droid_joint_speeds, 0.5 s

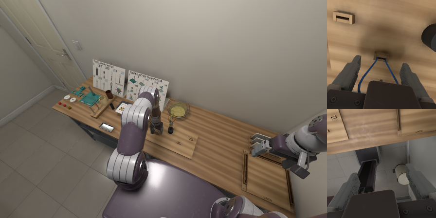R joints 21 -13 19 118 0 55 -21, 303 -281 491, 0 0 -100, 0 -100 0, 94. L joints 13 65 28 76 -4 12 -10, 428 279 70, -4 1 -100, 0 -100 -1, 80. Torso joints 969. Base. Head 24 52. Camera 11 31 978, 56 25 -79, 41 -91 0

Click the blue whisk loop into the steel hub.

[0.00, 0.00, 0.00, 0.00, 0.00, 0.00, 0.00, 0.00, 0.00, 0.00, 0.00, 0.00, 0.00, 0.01, 0.00, 0.49, 0.000, 0.000, 0.000, 0.000, 0.00, 0.00]
